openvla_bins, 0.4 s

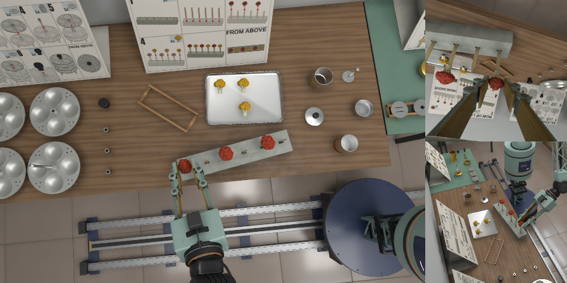R -77 79 835, -23 -72 65, -96 27 -4, 39. Base. Camera 1807, 0 -13 -99

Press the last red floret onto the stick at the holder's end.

128 127 122 128 128 128 50 128 128 128
